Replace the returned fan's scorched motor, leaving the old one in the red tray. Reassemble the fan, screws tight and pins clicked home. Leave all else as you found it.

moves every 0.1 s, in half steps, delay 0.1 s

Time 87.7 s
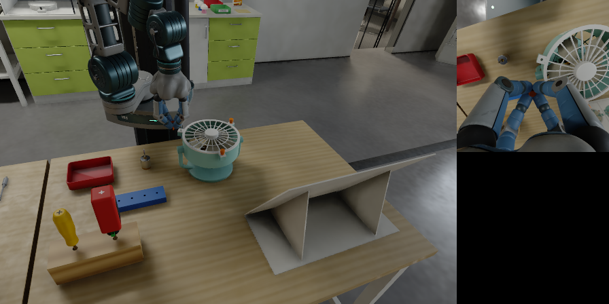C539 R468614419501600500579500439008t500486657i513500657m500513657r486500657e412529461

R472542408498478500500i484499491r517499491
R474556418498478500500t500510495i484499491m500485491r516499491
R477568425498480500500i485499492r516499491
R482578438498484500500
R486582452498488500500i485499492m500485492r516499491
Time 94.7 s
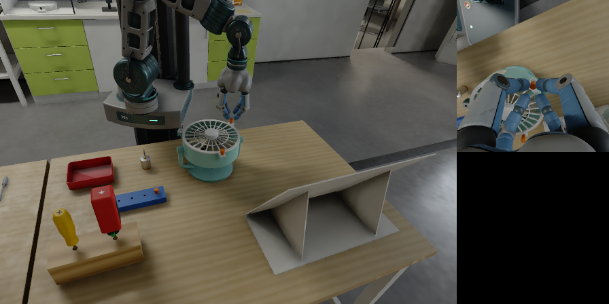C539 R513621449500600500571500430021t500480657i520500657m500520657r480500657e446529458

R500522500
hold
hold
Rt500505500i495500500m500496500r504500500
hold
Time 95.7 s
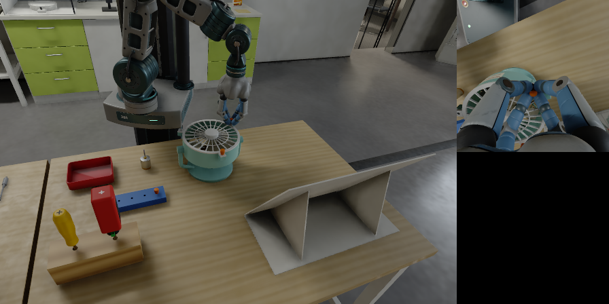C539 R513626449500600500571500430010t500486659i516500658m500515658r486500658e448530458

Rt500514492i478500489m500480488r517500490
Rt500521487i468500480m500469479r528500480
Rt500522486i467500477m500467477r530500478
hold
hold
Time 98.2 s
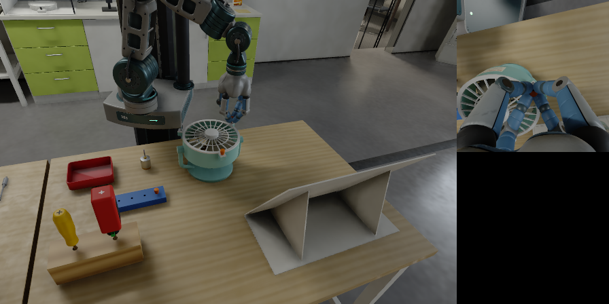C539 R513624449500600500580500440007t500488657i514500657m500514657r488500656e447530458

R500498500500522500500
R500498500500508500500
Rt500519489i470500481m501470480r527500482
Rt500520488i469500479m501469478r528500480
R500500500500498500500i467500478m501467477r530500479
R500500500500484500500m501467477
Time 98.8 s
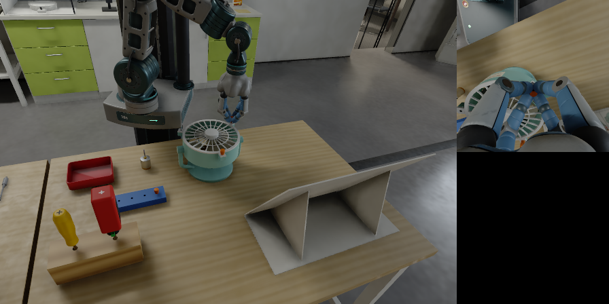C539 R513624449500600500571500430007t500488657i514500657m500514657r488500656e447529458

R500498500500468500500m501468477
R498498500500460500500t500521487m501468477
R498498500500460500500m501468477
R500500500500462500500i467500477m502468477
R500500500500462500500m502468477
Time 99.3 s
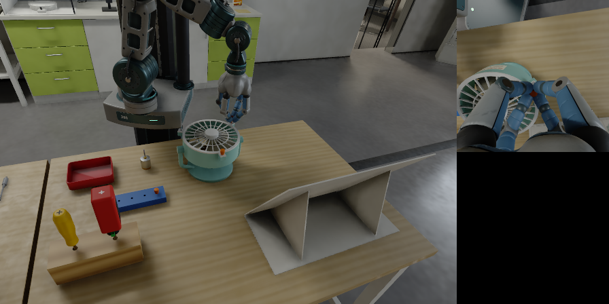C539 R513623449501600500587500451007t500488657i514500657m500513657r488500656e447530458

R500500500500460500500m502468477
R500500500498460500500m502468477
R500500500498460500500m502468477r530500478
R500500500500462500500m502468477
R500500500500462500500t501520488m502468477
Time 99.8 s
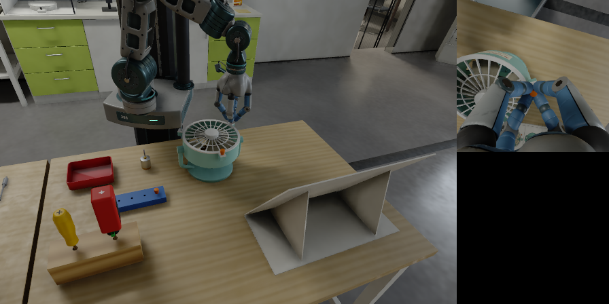C539 R513623449501600499599499485007t500488657i514500657m500513657r488500656e447530458

R500500500500464502500m502467477
R500500500500476502500m502468477
Rm502468477
Rm502468477
Rm502468477
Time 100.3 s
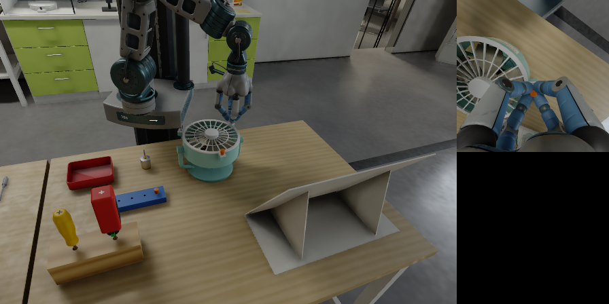C539 R513623449500600500599500510007t500488657i514500657m500513657r488500656e447530457

R500496500t501519489i470500479m502470479r527500480
R498474498t501516491i474500483m502474483r524500484
R493454493500502500500t501514493i476500486m502477486r521500487
R470456473500508500500t501512494i479501488m502479488r519501489
R447470447500514500500i480501489m502480489r517501490
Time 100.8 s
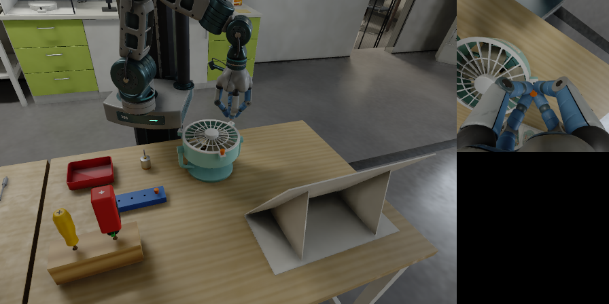C539 R512618449500600500600500510007t500487657i514500657m500514657r488500656e444529458

R431486430500516500500t501511494i481501489m503481489r516501490
R424496425500518500500t501510495i482501490m503482490r515501491
R424500425500518500500t501510495m503482490
R424500425500518500500i483500491m503483491r514500492
R424500425500518502500m503483491
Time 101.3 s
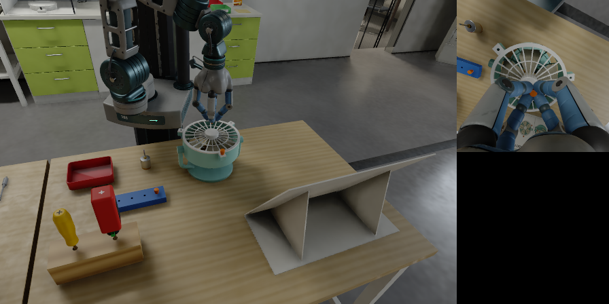C539 R495614431501600500600499495008t500487657i514500658m500514657r487500656e430528456

R424500425498518502500t501509496m503483491
R424502425498520500500t501509496m503483491
R425506427498520500500t501509496m503484491
R427520429500518502500t501509495i484500491m503484491r513500492
R434536432500516502500t501509495m503484491
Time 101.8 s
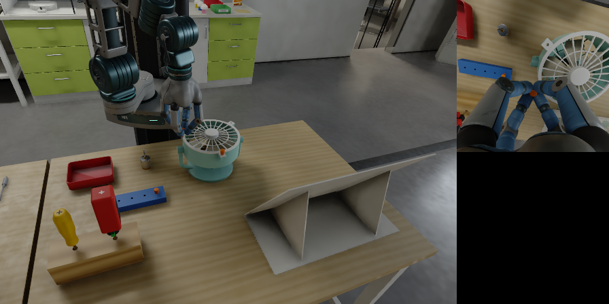C539 R474615411501600500597499478008t500487658i514500658m500514657r487500656e420528455

R439556437498514500500t501509495m503484491
R444570444498512500500t501509496m503484491r513500493
R447576449498512500500t501509496m503484491
R452580452498512500500t501509496m503484491
R457578458498512500500m503484491
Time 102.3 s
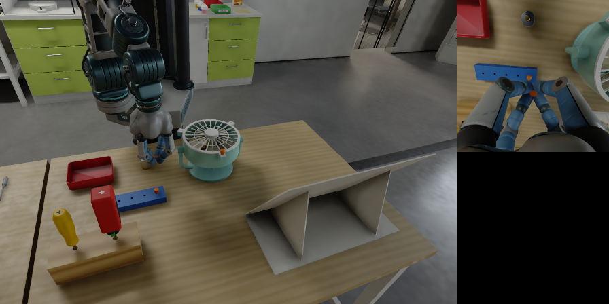C539 R458630395500600501594500465008t500487657i514500658m500514657r487500656e421530446

R467574466498510500500t501509495m503484491
R480562480t501509495m503484491
R493548493m503484491
R500526498t501509496m503484491
R502508500t501509496m503484491
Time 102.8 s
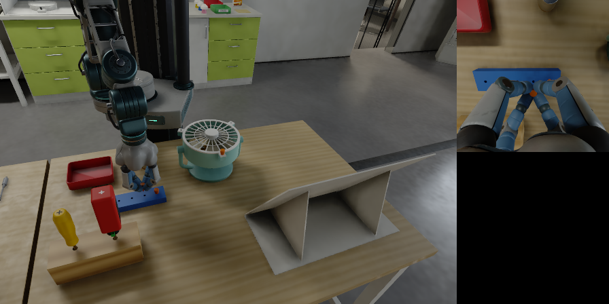C539 R450648387500600500591500459008t500487657i514500658m500514657r487500656e424535434

Rt501509496m503484491
Rm503484491
Rt501509495m503484491
Rt501509495m503484491
R500502502t501509495m503484491
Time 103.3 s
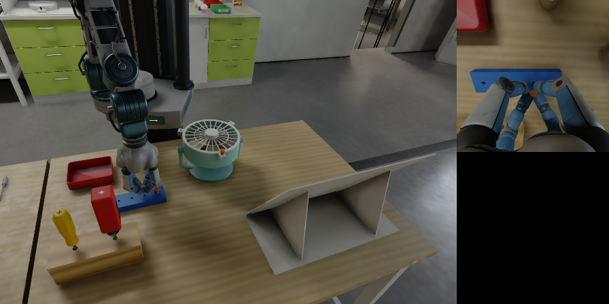C539 R450649387500600500591500459008t500487657i514500658m500514657r487500656e424535434

R500506502t501509496m503484491
R500510502t501509496m503484491
R500512500t501509496m503484491
R500512500t501509495m503484490
R502512500t501509495m503484490
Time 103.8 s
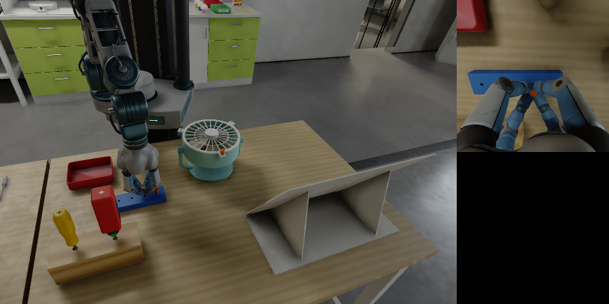C539 R450651387500600500591500459008t500487657i514500658m500514657r487500656e425535433

R500510502t501509495m503484491
R500510502t501509496m503484491
R500512500t501509496m503484491
R500512500t501509496m503484491
R500508500t501509495m503484491
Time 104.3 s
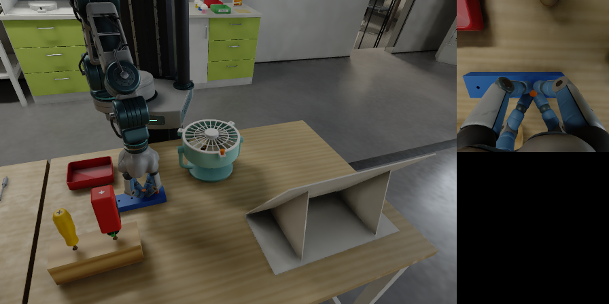C539 R451654388500600500591500459008t500487657i514500657m500514657r487500656e426536431

Rt501509495m503484491r512500493
Rt501509495m503484491
Rm503484491
Rt501509496m503484491
Rt500505498i492500496m502492496r506500497
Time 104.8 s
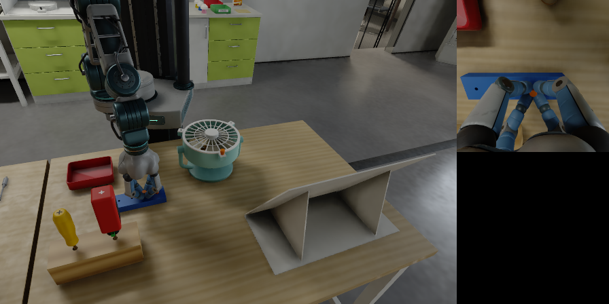C539 R451655388500600500591500459008t500487657i514500657m500514657r487500656e426537430

Rt500500499i501500500m500501500r500500501
Rt500498500i502500500m500502500r498500500
Rt500496500i504500500m500504500r496500500
Rt500496500i504500500m500504500r496500499
Ri504500500m500503500
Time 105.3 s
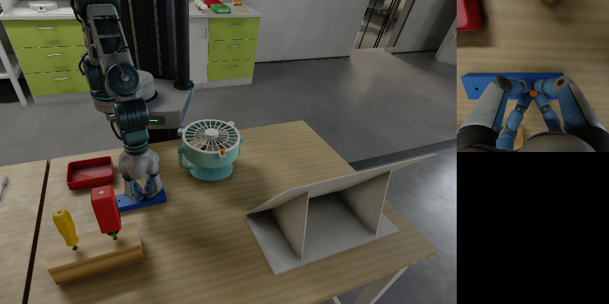C539 R450655388500600500591500459015t500483657i517500657m500517657r484500657e426537430

Rm500501500r499500500
Rt500499500i503500500
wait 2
R500476500i500500501
R504448501i499500500
R520424506502504498500t500499500i499500500r499500500
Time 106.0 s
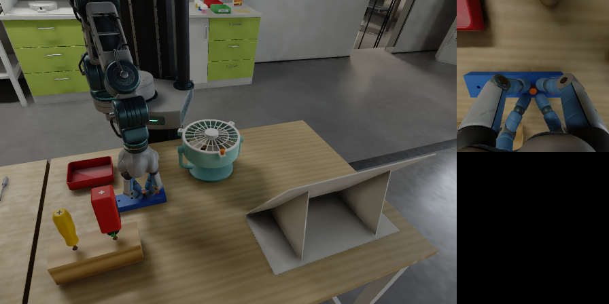C539 R451651387500600500591500459019t500481657i521500658m500519657r482500657e425536431

R539416513502508500500m500501500
R556414517500510500500r498500501
R565418522500510500500
R572424523502512500500
R578432523502514502500e519498515
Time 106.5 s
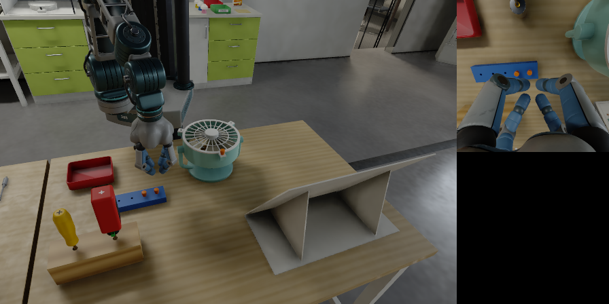C539 R463630392501600499588499452021t500480657i520500657m500520657r480500657e424531443

R585442528500516502500
R590452531500516500500
R598466532502518500500
R600480531502520500500
R600486533500518500500
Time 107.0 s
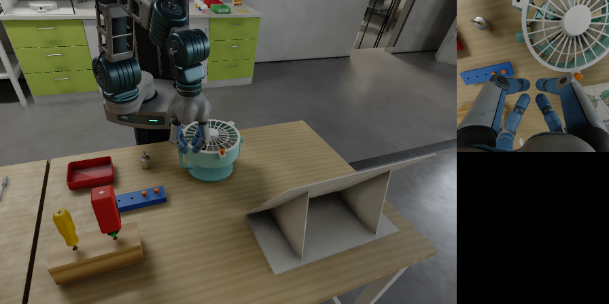C539 R486617399500600500579500439021t500480657i520500657m500520657r480500658e433531445

R594490532500518500500
R576492526500514498500
R552496516500510498500
R526496509
R509498502
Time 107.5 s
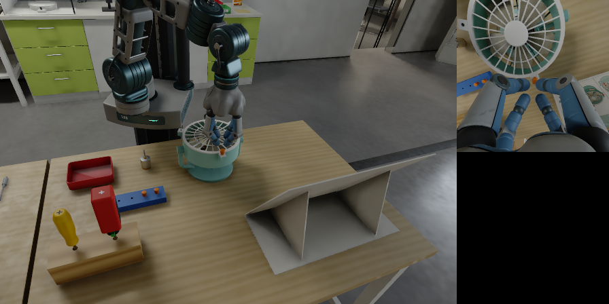C539 R506615406500600500571500429021t500480657i520500657m500520657r480500658e447533445

hold
hold
R500520500
R500538500
R500544500
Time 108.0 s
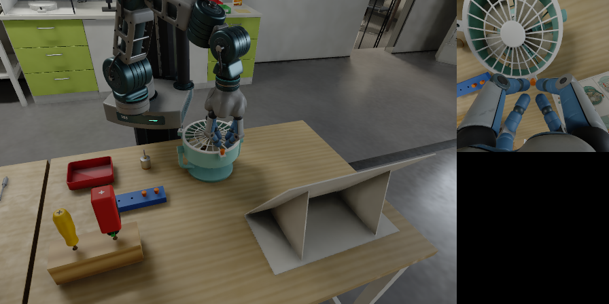C539 R506617406500600500571500429021t500480657i520500657m500520657r480500658e448533445

R500540500
R500530500
R498522500
R500512500
R500504502
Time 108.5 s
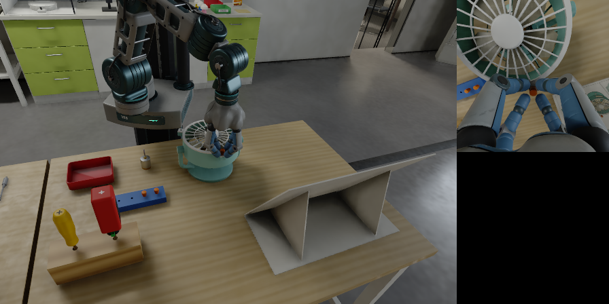C539 R506626406500600500571500429021t500480657i520500657m500520657r480500658e450534443

hold
Rt500504500i496500500m500495500r505500500
hold
Rt500504500i496500500r505500500
Rt500504500i495500500m500495500r505500500
Rt500504500m500499500r506500500
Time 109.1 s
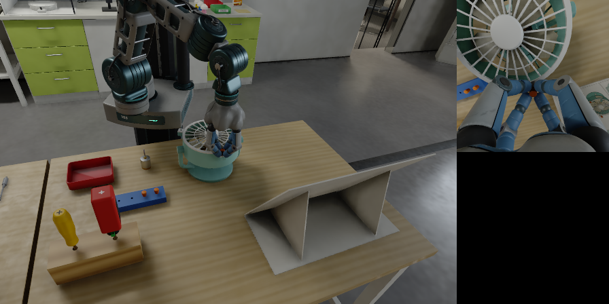C539 R506626406501600500571500429013t500484657i516500657m500516657r484500658e450534443

Rt500501500i499500500r502500499
Rt500507496i488500493m500487493r514500492
Rt500515491i476500485m500474484r526500483
Rt500520487i468500477m500467477r533500476
Ri469500478
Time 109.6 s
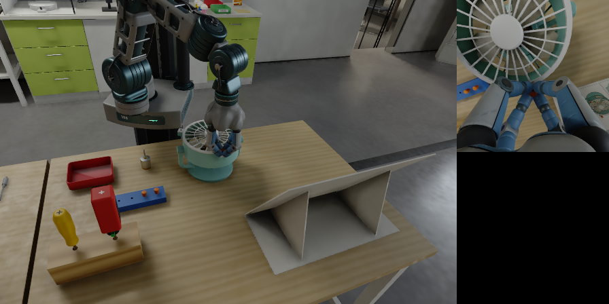C539 R506626406501600500571500429008t500487656i513500657m500514657r487500657e450534443

hold
hold
R500498500500484500500
R500494500500468500500
R500494500500460500500
R500494500500460500500
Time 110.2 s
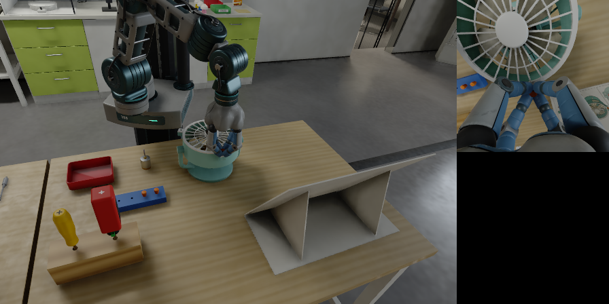C539 R506626406501600500578500438007t500488656i513500656m500514657r487500657e450534443

R500494500500460500500
R500494500500460500500
R500494500500462500500
R500494500500462500500
R500494500500460500500
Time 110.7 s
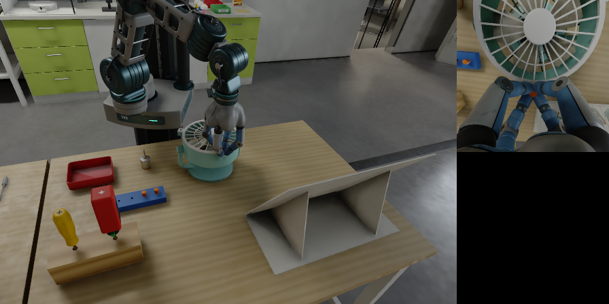C539 R506625406500600501596500470007t500488656i513500656m500514657r487500657e449534442

R500494500500466500500
R502494500500494500500
R502494500500522500500
R500494500500538500500
R500494500498540500500
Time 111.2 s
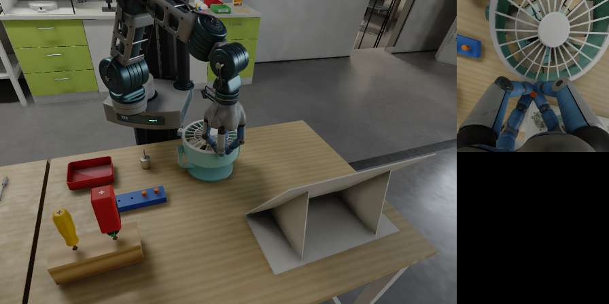C539 R506625406500600501599500484007t500488656i513500656m500514657r487500657e449535442

R500494500498540500500
R500494500500540500500
R498496500500540500500
R500498502500540500500
R500498502500540500500
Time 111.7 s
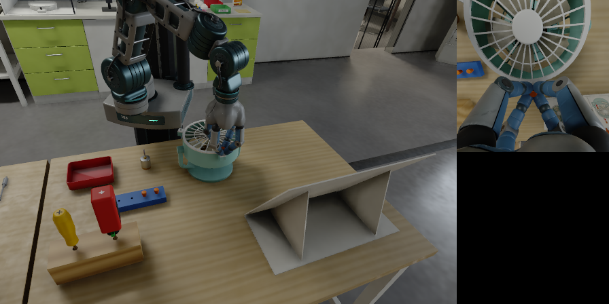C539 R506624406500600500586500449007t500488656i513500656m500514657r487500657e449534443

R500498500500536500500
R500498500500522500500
hold
hold
R498476500t500516490i472501481m500471480r530501479
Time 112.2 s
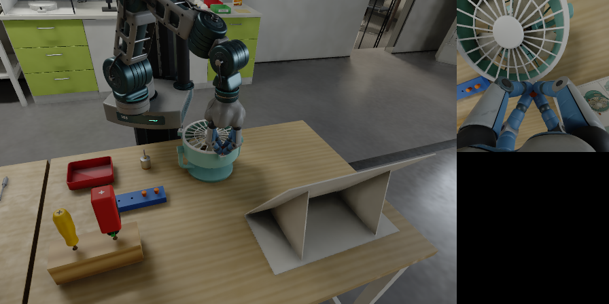C539 R506623406500600500571500429007t500488656i513500656m500514657r487500657e450534444

R491452498t500513492i476501484m500475484r526501483
R461452487500494500500t500512494i479501487m500478487r523501486
R428468475500488502500t500510494i481501488m500480488r521501487
R406486468500484500500t500509495i482501489m500481489r519501488
R400500469500484500500i483501490m500483490r518501489
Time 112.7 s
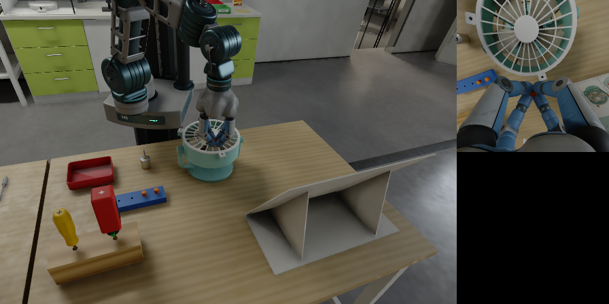C539 R498615403500600500574500433008t500487656i513500657m500514657r487500657e442532445

R400514469500484502500t500508496i484501491r517501490
R404528468500484502500i485501491m500484491r517501490
R411544471500484500500i485501492r516501491
R415554472500486500500t500507497i485501492m500485492r516501491
R417560473500486500500
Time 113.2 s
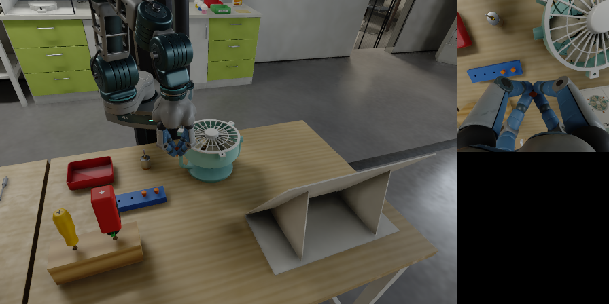C539 R472620395500600500583500444008t500487656i514500657m500514657r487500657e427530446

R419562473500488502500i486501492r516501491
R419562473498488500500i486501492r515501491
R419560473498488500500i486501492r515501491
R426558476500488500500i486501492r515501491
R439556481500490500500
